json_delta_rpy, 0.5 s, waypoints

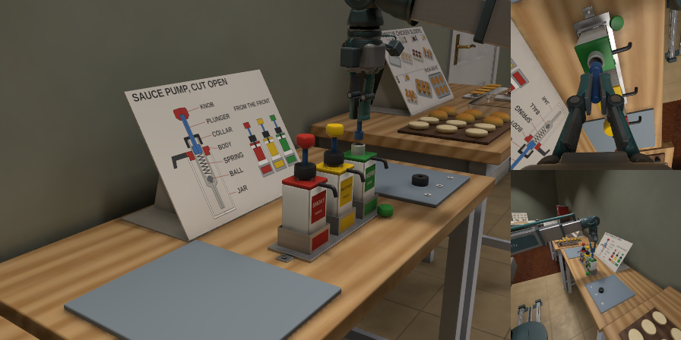R 696 14 214, 0 0 -100, -97 26 0, 8. Base. Camera 225 993 425, 57 -77 -29, -80 -59 -1

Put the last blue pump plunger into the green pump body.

{"arm": {"position": {"x": 0.3, "y": -0.1, "z": -29.6}, "rotation": {"roll": 0.3, "pitch": -0.4, "yaw": 0.0}, "grip": 0.00}}
